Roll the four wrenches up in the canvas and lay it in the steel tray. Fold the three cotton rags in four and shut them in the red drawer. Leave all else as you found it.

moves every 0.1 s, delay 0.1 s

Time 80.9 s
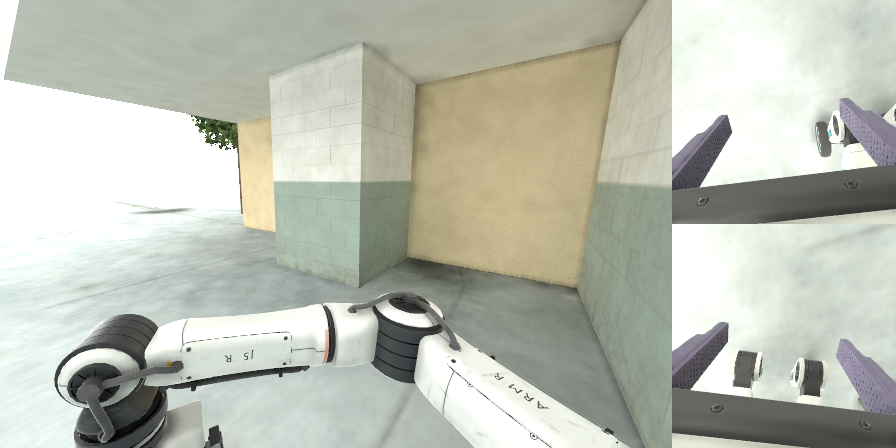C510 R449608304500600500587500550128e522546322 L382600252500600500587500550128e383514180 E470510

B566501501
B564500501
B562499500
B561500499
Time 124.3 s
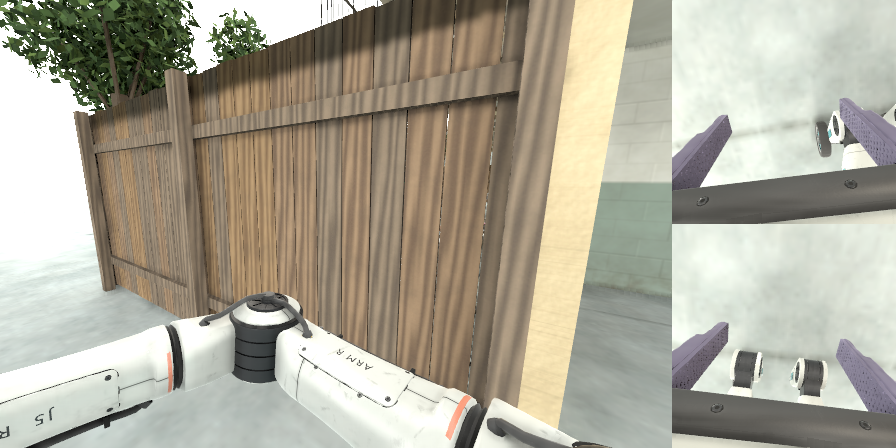C510 R421608275500600500557500582128e479546323 L382600200500600500557500582128e414514134 E445510

B547500500
B549500500
B552500500
B554500500
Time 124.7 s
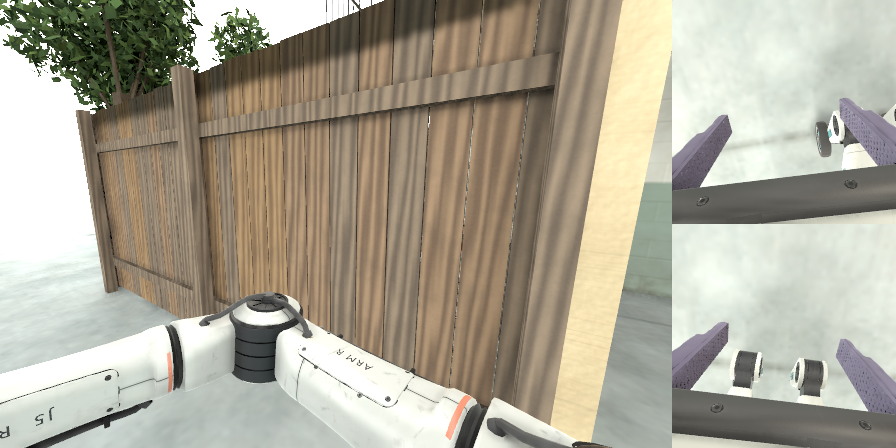C510 R421608275500600500557500582128e479546323 L382600200500600500557500582128e414514134 E445510

B556500500
B559500500
B561500501
B563500501
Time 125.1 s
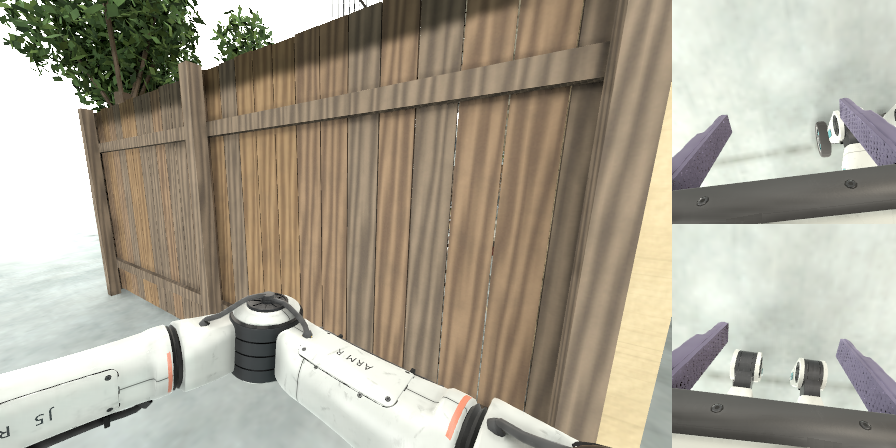C510 R421608275500600500557500582128e479546322 L382600200500600500557500582128e414514134 E445510

B564500500
B566500500
B568500500
B570500500
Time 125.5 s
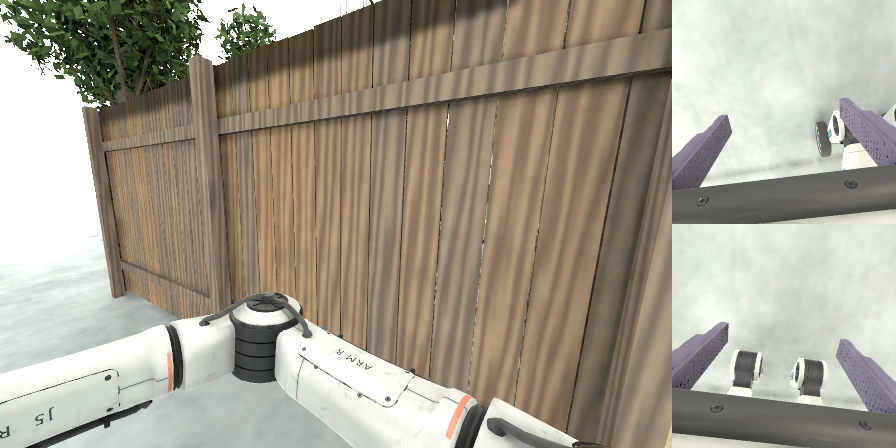C510 R421608275500600500557500582128e479546323 L382600200500600500557500582128e414514134 E445510

B571500500
B572500500
B573500500
B573500500
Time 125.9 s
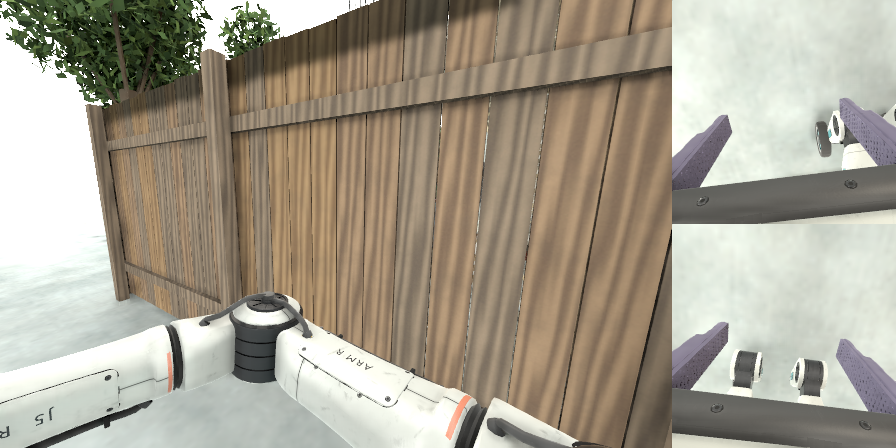C510 R421608275500600500557500582128e479546322 L382600200500600500557500582128e414514134 E445510

B574500500
B575500500
B576500501
B576500501
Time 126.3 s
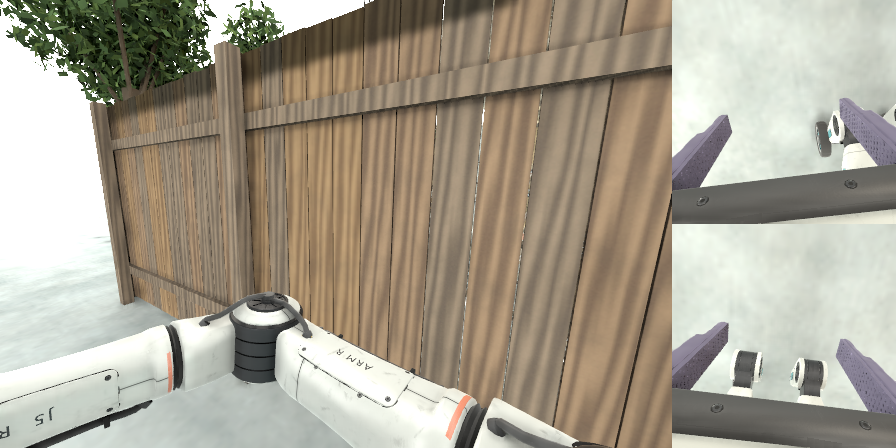C510 R421608275500600500557500582128e479546322 L382600200500600500557500582128e414514134 E445510

B576500500
B576500500
B576500500
B575500500
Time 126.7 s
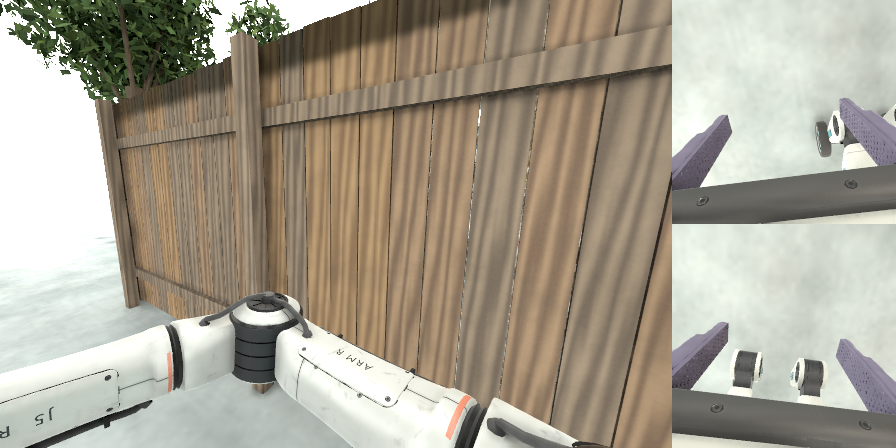C510 R421608275500600500557500582128e479546322 L382600200500600500557500582128e414514134 E445510

B575500500
B574500500
B574500500
B573500500
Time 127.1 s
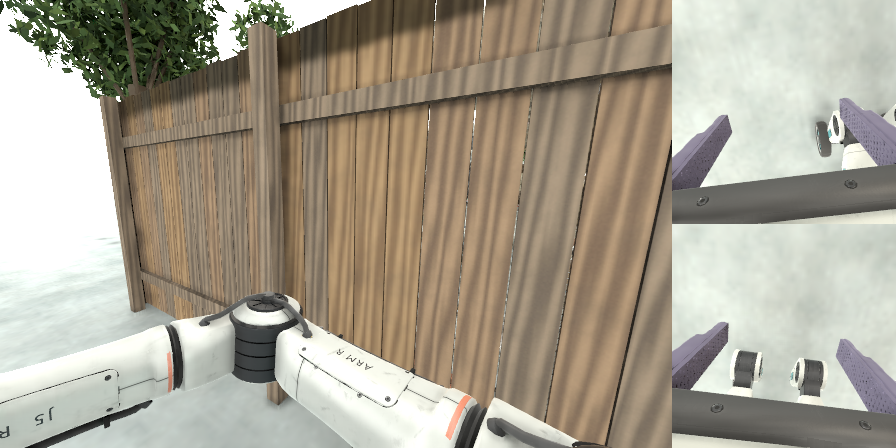C510 R421608275500600500557500582128e479546322 L382600200500600500557500582128e414514134 E445510

B572500500
B570500500
B569500500
B568500501
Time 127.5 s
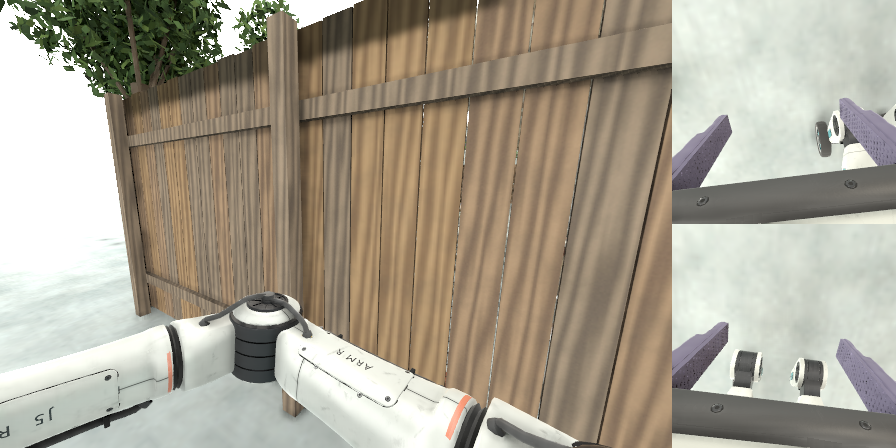C510 R421608275500600500557500582128e479546322 L382600200500600500557500582128e414514134 E445510

B566501501
B564500500
B562500500
B561500500
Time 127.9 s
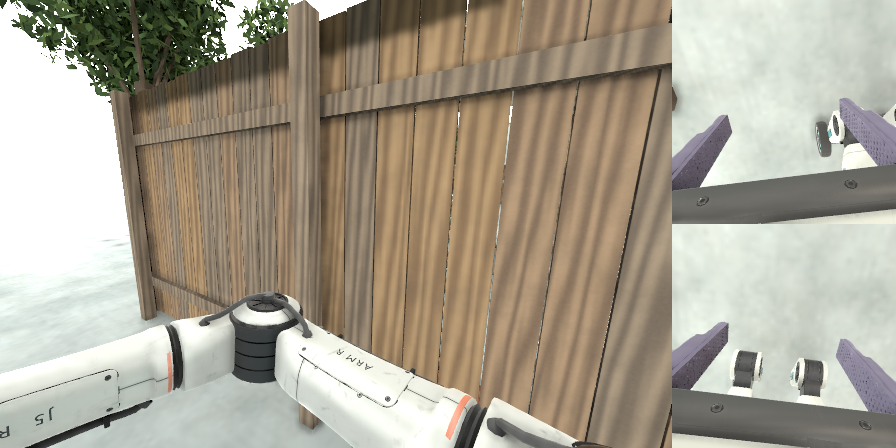C510 R421608275500600500557500582128e479546322 L382600200500600500557500582128e414514134 E445510

B559500500
B556500500
B553500500
B551500500
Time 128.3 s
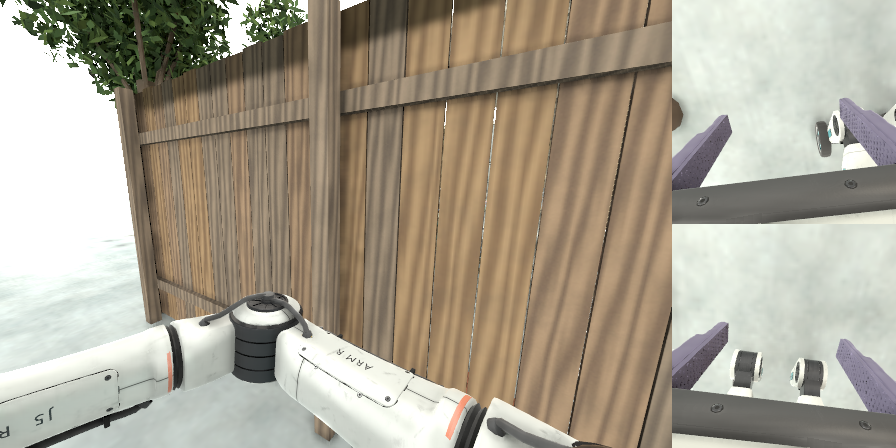C510 R421608275500600500557500582128e479546322 L382600200500600500557500582128e414514134 E445510

B549500500
B547500500
B544500500
B541500500
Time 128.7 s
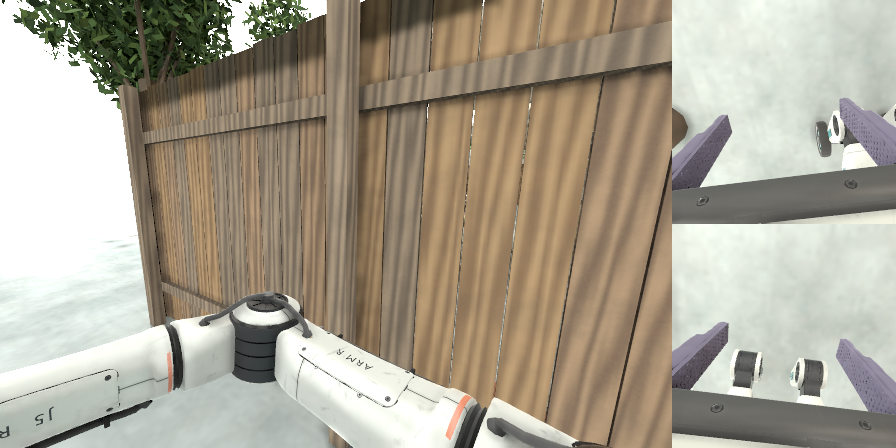C510 R421608275500600500557500582128e479546322 L382600200500600500557500582128e414514134 E445510

B537500500
B534500500
B532500500
B529500500
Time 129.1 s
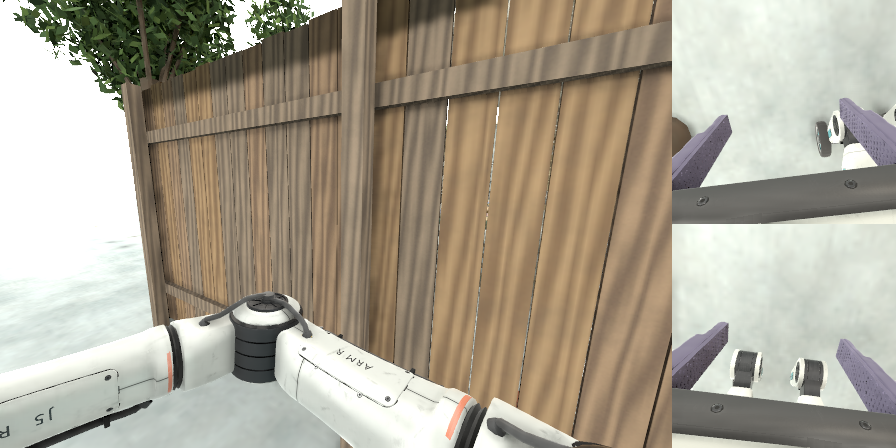C510 R421608275500600500557500582128e479546322 L382600200500600500557500582128e414514134 E445510

B526500500
B522500500
B519500500
B516500500
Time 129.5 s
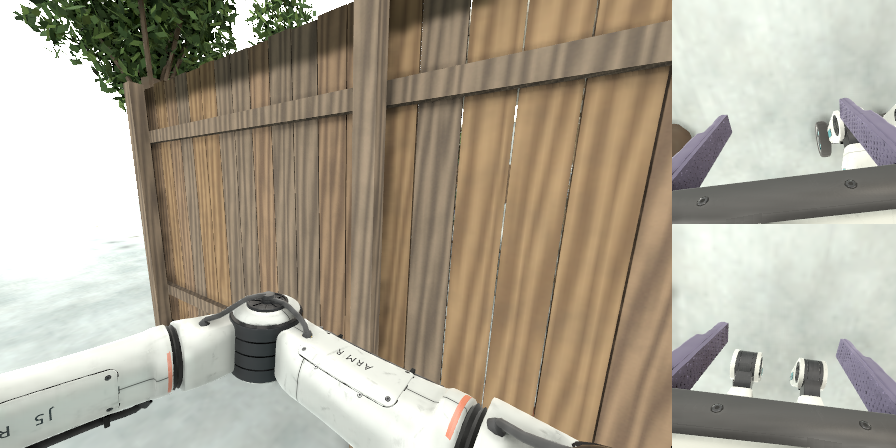C510 R421608275500600500557500582128e479546322 L382600200500600500557500582128e414514134 E445510

B512500501
B509500501
B506500500
hold
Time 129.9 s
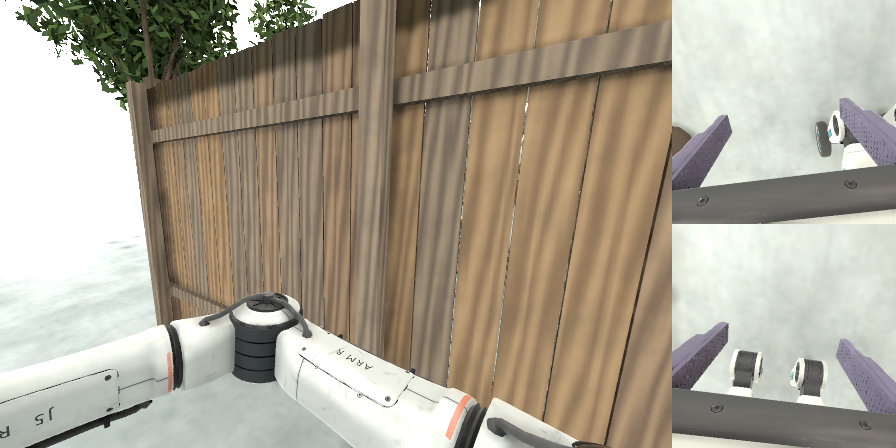C510 R421608275500600500557500582128e479546322 L382600200500600500557500582128e414514134 E445510

B502500500
B504500500
B508500500
B511500500
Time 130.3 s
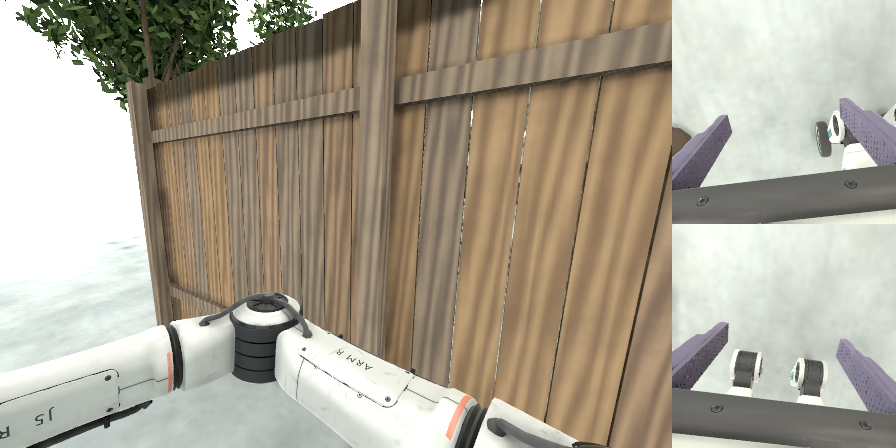C510 R421608275500600500557500582128e479546323 L382600200500600500557500582128e414514134 E445510

B515500500
B518500500
B521500500
B525500500
